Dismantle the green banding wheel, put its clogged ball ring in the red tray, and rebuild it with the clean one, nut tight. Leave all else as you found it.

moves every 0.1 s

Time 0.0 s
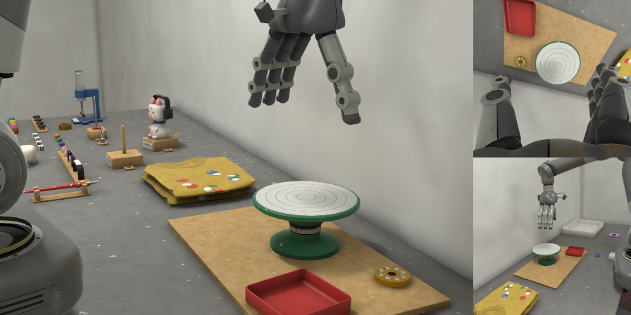C516 R526545484500600500440500580152t500408676i530590678m500590678r470590678e439459440

hold
R500498500
R500492500e500492500
R500484500e500483500
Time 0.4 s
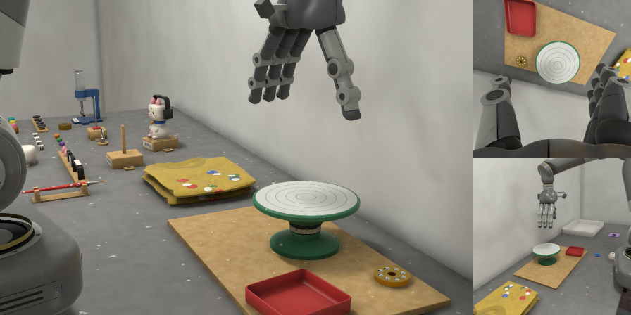C516 R526542484500600500440500580152t500408676i530590678m500590678r470590678e439458439

R500477500e500479500
R500474500e499479500
R500476500e500479500
R500479500e500479500
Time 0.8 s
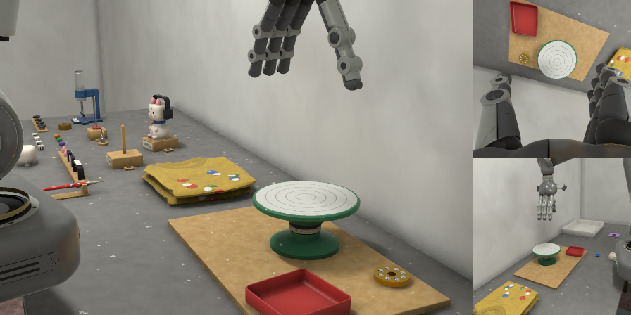C516 R526532484500600500440500580152t500408676i530590678m500590678r470590678e439448439

R500480500e500480500
R500480500e500480500
R500481500e500480500
R500481500e500480500
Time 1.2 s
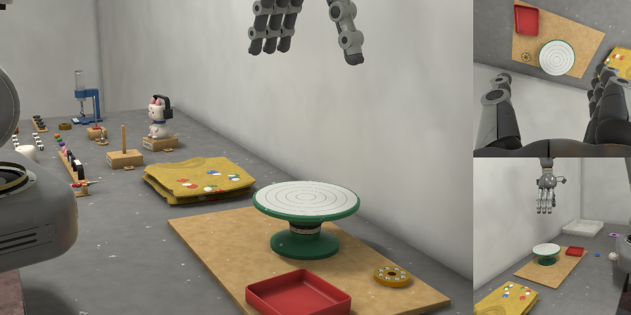C516 R526522484500600500440500580152t500408676i530590678m500590678r470590678e439439439

R500485500e501480500
R500492500e501485500
hold
hold
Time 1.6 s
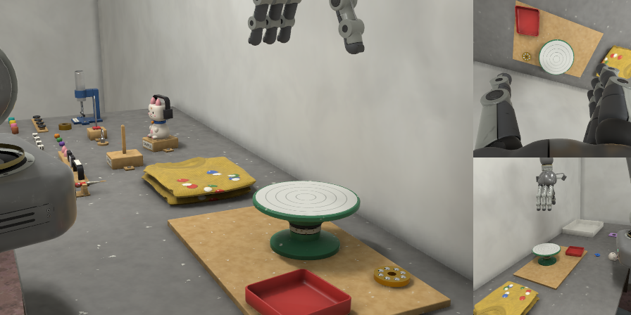C516 R526520484500600500440500580152t500408676i530590678m500590678r470590678e439433440

hold
hold
R500501500
R501513502
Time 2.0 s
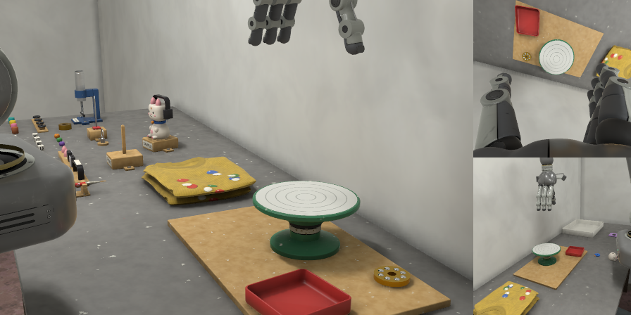C516 R526520484500600500440500580152t500408676i530590678m500590678r470590678e439434440

R502526505501500501500
R503538507502500501500
R504545507502500501500
R504548508502500502500
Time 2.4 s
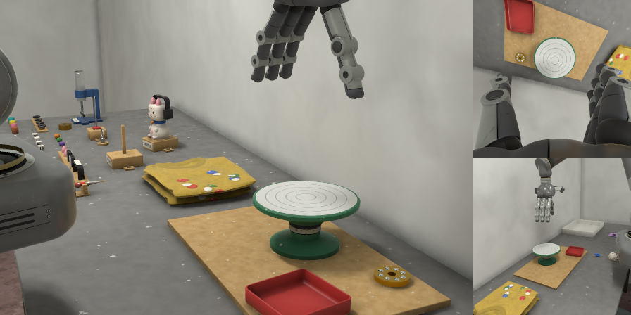C516 R528538487498600502440497580152t500408676i530590678m500590678r470590678e445435442

R504548508503500502500
R504545507503500501500
R503541506503500501500
R503536506
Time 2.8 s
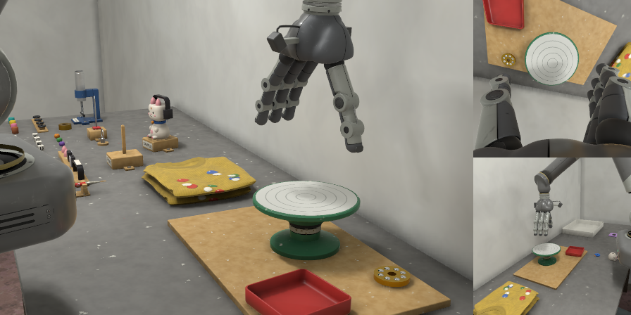C516 R529558490495600506440492580152t500408676i530590678m500590678r470590678e455440446

R503531505501500500500
R502525505501500500500
R502519504501500500500
R501511502501500500500
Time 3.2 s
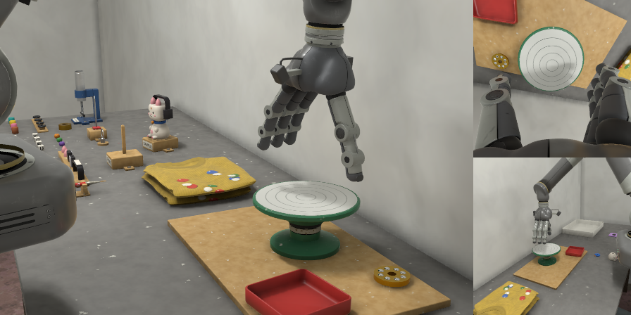C516 R530568492494600507440491580152t500408676i530590678m500590678r470590678e462443449

R500503500
hold
hold
hold
R500500500t500495498i500505498m500505498r500505498
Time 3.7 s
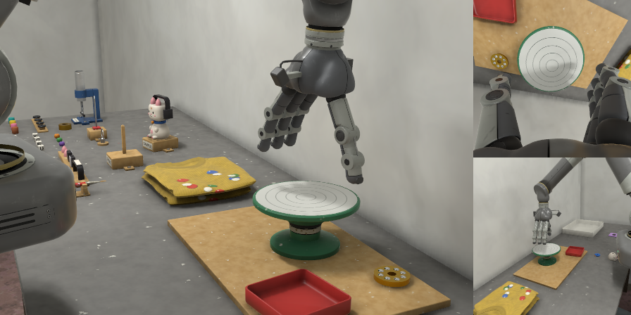C516 R530568492494600507440491580152t500408676i530590678m500590678r470590678e462444449

Rt500486491i500514492m500514492r500514492
Rt500478485i500520488m500520488r500520488
Rt500478482i500523484m500523484r500523484
Rt500483486i500517488m500517488r500517488
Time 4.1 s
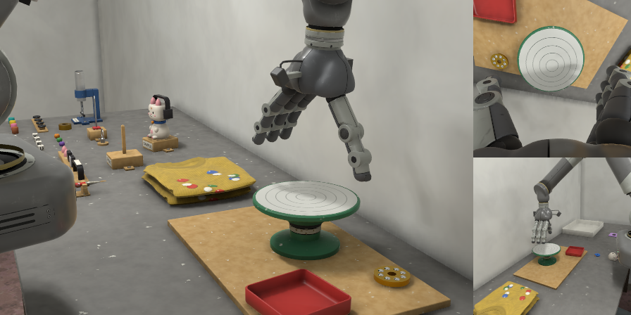C516 R530568492495600507440491580152t500390665i530609667m500609667r470609667e462444449

hold
hold
hold
R496511501
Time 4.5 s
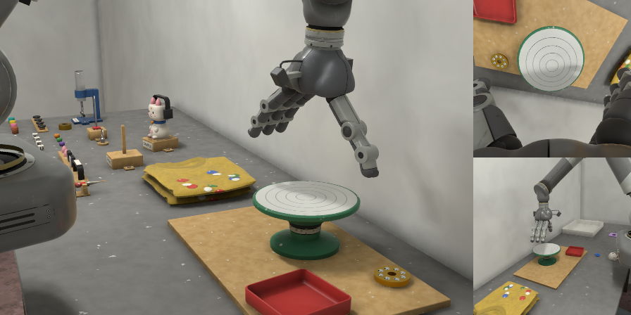C516 R530568492495600507440491580152t500380656i530618660m500618660r470618660e462444449

R492522502
R493529502
R496529501
R498529500
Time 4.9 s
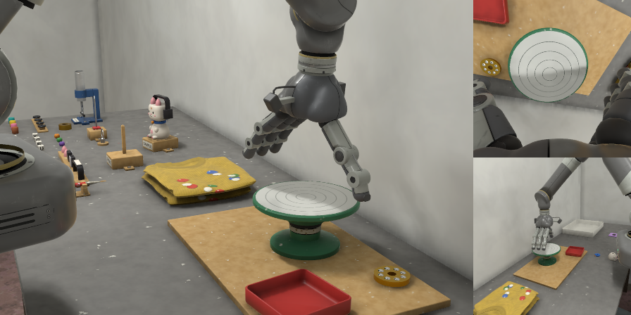C516 R528580493494600507440491580152t500380656i530618660m500618660r470618660e466447451

R499526500
R500522500
R500518500
R500510500
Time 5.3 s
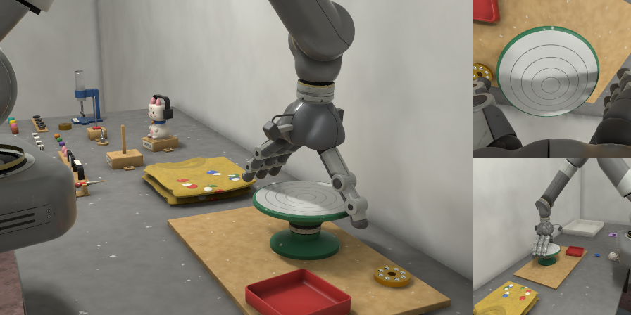C516 R527590493494600507440491580152t500380656i530618660m500618660r470618660e472451453

hold
hold
hold
hold
Rt500506506i500494503m500494503r500494503
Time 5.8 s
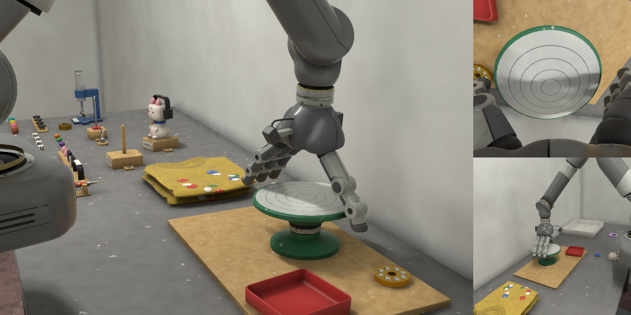C516 R527591493494600507440491580152t500380656i530618660m500618660r470618660e472451453

hold
Rt500507506
Rt500509507i500495503m500495503r500495503
Rt500508506i500495503m500495503r500495503
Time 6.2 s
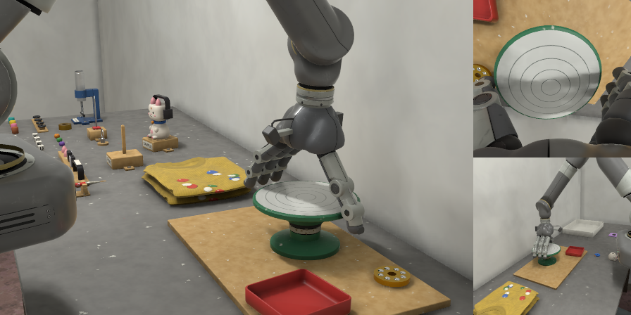C516 R527591493495600507440491580152t500387662i530612664m500612664r470612664e472451453

Rt500507505i500495503m500495503r500495503
Rt500501501i500495504m500495504r500495504
hold
Ri500497503m500497503r500497503
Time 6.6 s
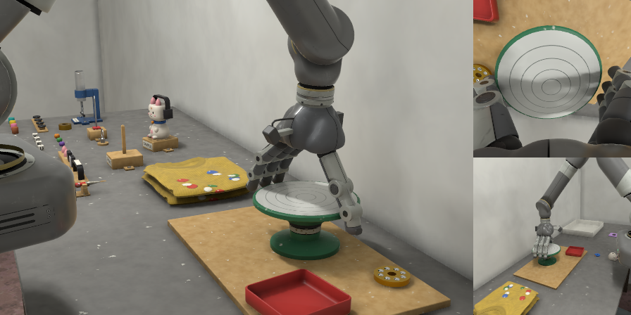C516 R528591493495600507440491580152t500390665i530606668m500606668r470606668e472451453

Ri500496503m500496503r500496503
Ri500495504m500495504r500495504
Ri500495504m500495504r500495504
Ri500495503m500495503r500495503
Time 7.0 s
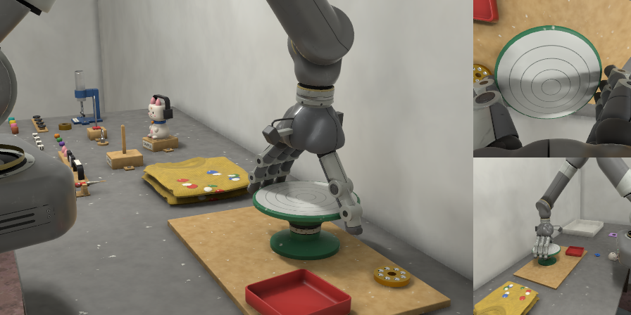C516 R527591493495600507440491580152t500390665i530602672m500602672r470602672e472451453

Ri500493504m500493504r500493504
Ri500493504m500493504r500493504
Rm500499500
Ri500495503r500495503
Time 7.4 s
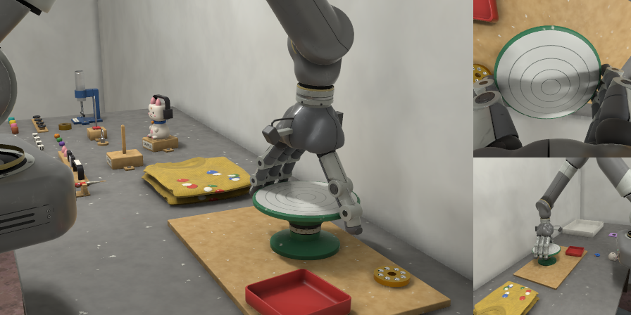C516 R527590493494600507440491580152t500389664i530595676m500598674r470594676e472451453

Ri500499500r500495502
Rt500508505i500497501m500495503r500497501
Rt500517510i500492503m500490505r500492503
Rt500527513i500486505m500484507r500487505
Rt500528513i500484506m500483507r500485506
